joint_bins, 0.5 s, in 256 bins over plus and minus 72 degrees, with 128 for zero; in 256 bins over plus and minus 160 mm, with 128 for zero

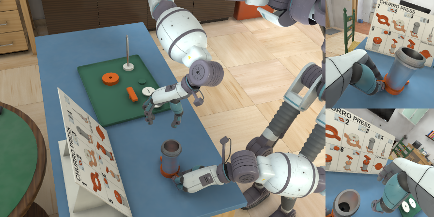R joints 122 40 -110 122 56 -101 134, 650 -167 182, 4 -3 -100, 63 -78 5, 62, tips 22 17 153, 34 100 155, 9 99 155. L joints 36 19 -26 109 31 -53 49, 673 -35 19, 3 -72 -70, -100 -5 0, 0, tips 22 -46 153, 24 -70 154, 8 -56 78. Torso joints 454. Base. Camera 1215 551 1065, -46 -58 -67, -80 60 3

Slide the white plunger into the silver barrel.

137 159 122 142 116 141 100 89 128 131 128 128 122 128 128 123 128 128 128 128 128 128 128 128 0 127 127 128 127 127 128 128 128 128 129 128 128 128
